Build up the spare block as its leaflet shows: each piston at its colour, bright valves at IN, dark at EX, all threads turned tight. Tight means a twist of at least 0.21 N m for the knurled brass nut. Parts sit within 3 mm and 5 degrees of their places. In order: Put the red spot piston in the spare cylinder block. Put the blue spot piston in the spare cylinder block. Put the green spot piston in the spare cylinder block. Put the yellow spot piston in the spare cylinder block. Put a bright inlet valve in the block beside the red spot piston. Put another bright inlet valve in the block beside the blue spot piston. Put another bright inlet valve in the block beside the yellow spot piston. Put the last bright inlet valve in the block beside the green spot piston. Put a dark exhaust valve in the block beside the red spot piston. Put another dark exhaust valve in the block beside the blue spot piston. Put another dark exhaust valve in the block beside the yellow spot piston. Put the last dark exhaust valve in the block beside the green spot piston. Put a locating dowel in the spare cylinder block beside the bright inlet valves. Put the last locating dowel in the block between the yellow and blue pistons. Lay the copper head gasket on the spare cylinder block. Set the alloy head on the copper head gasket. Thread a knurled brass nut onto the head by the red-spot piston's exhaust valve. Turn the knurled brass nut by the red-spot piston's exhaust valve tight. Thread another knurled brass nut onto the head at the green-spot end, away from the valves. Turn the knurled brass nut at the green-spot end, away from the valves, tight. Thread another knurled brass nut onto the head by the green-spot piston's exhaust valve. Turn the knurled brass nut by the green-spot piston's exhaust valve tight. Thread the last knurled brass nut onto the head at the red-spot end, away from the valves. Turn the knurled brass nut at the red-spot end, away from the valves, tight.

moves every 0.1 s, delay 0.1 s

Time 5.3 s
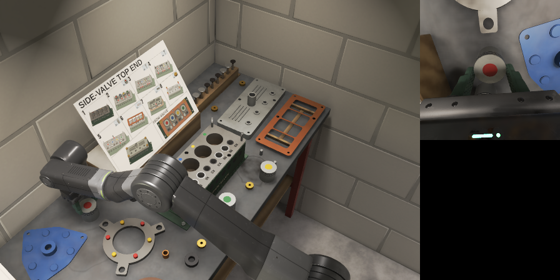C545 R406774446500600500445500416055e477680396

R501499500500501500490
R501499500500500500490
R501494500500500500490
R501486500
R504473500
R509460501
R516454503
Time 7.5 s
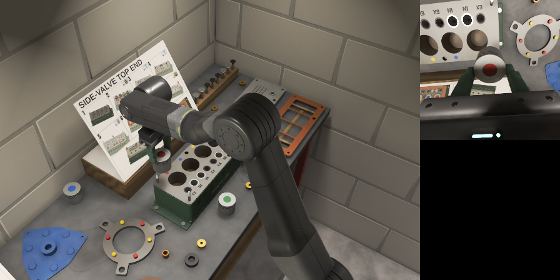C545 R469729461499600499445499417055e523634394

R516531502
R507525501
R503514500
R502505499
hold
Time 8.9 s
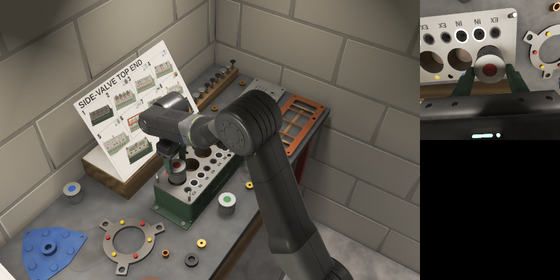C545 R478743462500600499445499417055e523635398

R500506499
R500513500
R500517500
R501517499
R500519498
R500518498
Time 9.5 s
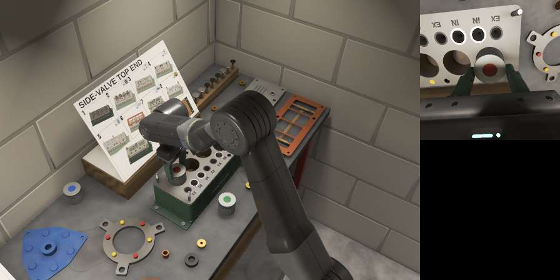C545 R478750463500600500445500417055e521638400

R500516498
R501513498
R501507498
hold
hold
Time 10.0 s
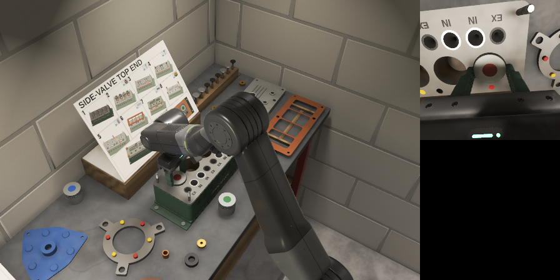C545 R478758463500600500445500417055e518641403

hold
R500499498500500500520
hold
hold
hold
hold
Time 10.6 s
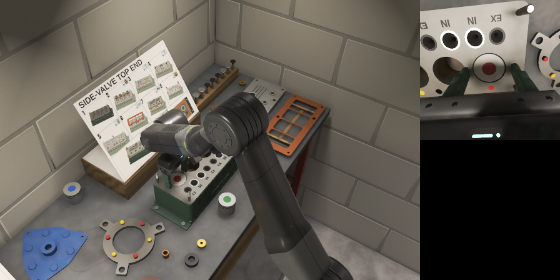C545 R477758462500600500445500417075e518641402

R501499500
R501494500
R500485499
R495475496501500501500
R486467491501500502500
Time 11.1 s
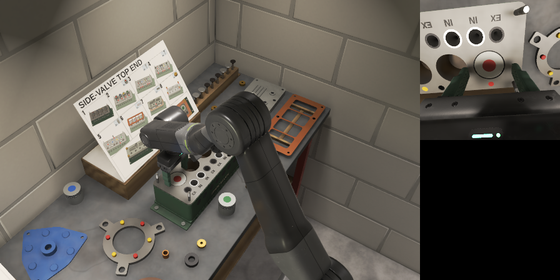C545 R477754462500600500445500417075e519640402

R475468486501500502500
R464476481502500502500
R457487477502500502500
R455495476502500503500
R455500476501500503500
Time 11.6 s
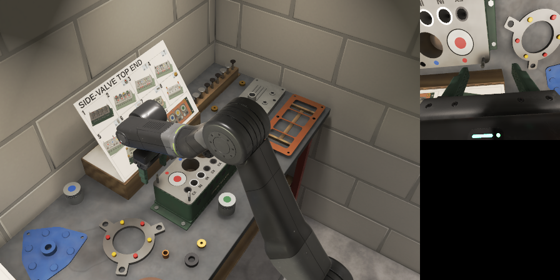C545 R459742453496600503445500417075e517636393

R454504478501500503500
R452506482502500503500
R451508487502500503500
R451510494502500503500
R451513501502500503500
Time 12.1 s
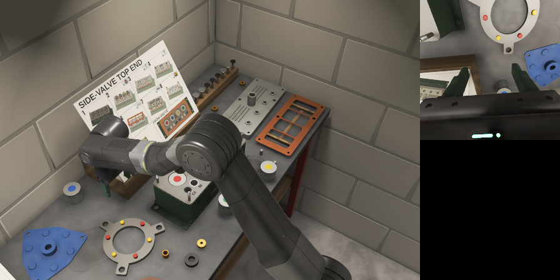C545 R432745444491599506444500417075e504643389

R452514508502500504500
R454515515502500504500
R457516521
R459518525501500503500
R461518527502500504500
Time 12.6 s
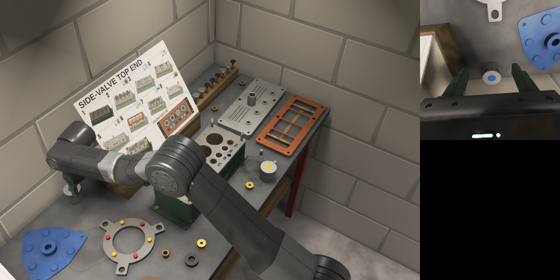C545 R406754451487599509444500417075e487662393

R463518526502499503500
R470517521502500502500
R482516514501500502500
R492510507
hold
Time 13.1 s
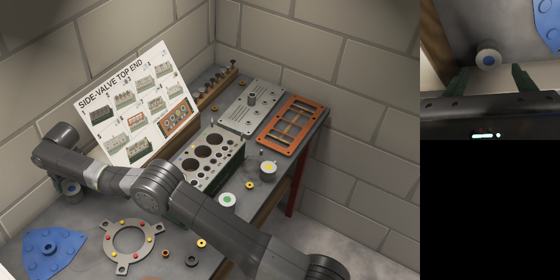C545 R390764461483598511445500417075e475690401

R500500500
hold
hold
R501508500
R501517501
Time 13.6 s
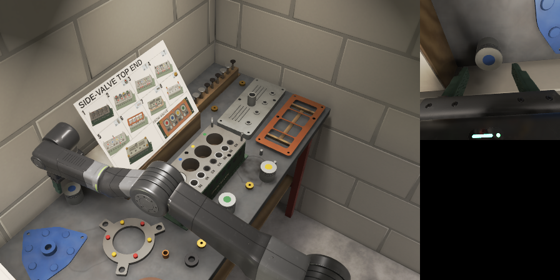C545 R390765462482598511445500417075e474692401

R501521501
R501518500
R502510499
hold
R501498499
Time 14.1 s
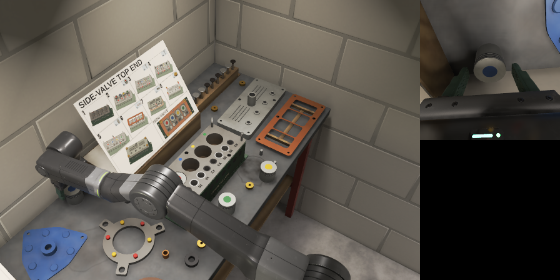C545 R390774462482598511445500417075e473696402

hold
R501499499500500500460
R501499500500500500460
R501499500500500500460
R501499499500500500460
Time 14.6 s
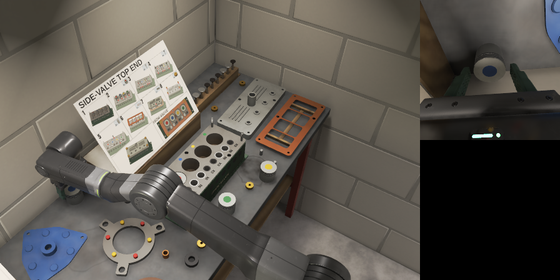C545 R390773462482598511445500417059e473696402

R501499499500500500490
R501499499500500500490
R501498499500500500490
R502489499
R503478499
R508464495
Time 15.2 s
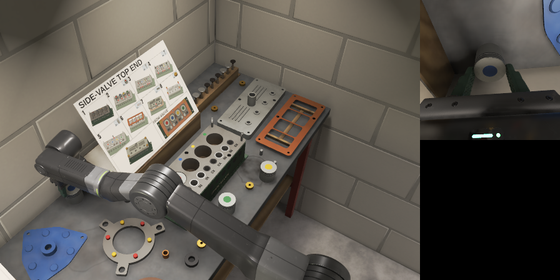C545 R390771462483598511445500417055e474695402

R515456490
R523454484
R531460480
R536467476
R539472475
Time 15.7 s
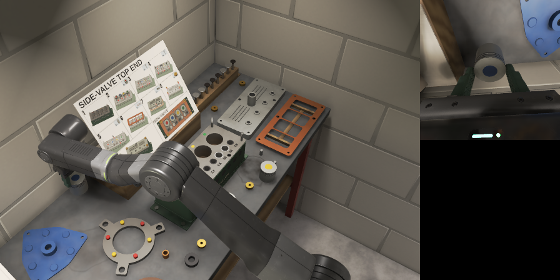C545 R402749455482598511445500417055e483670396

R542476477
R545478480
R549480488
R551482497
R551484506
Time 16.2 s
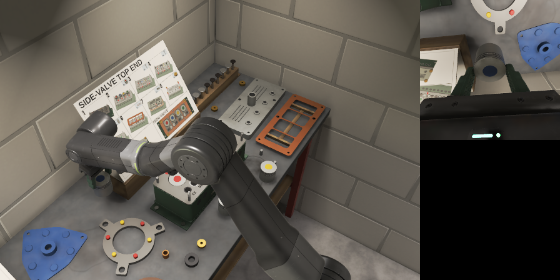C545 R426738445482598511445500417055e502644387

R550485512
R549487517
R548489521
R546491525
R545492527
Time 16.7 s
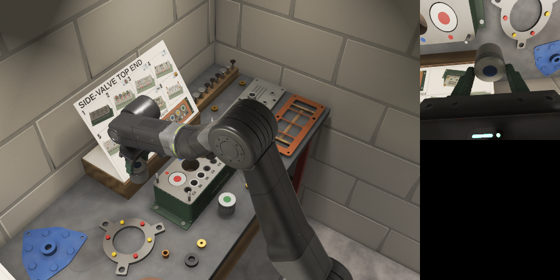C545 R453731454482598511445499417055e520633387

R545493529
R545496529
R545501528
R543507527
R537518524
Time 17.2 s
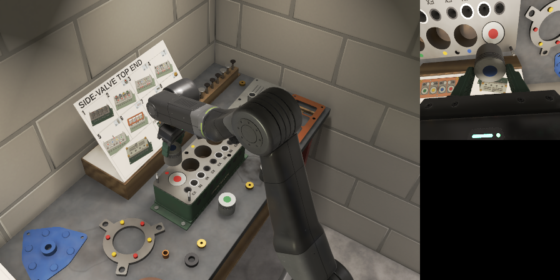C545 R477730470482598511445499417055e531630393

R529526518
R517525510
R507519503
R502510499
R501502499
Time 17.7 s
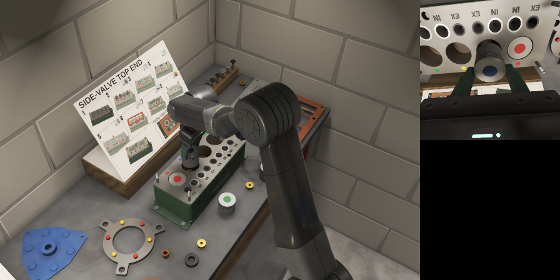C545 R488742477482598511445499417055e532633401

hold
hold
R500505499
R499512499
R499516499
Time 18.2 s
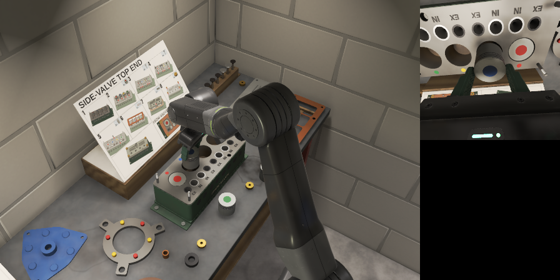C545 R488745478483598511445499417055e531634402

R500517499
R501518499
R501517499
R501515499
R500513498
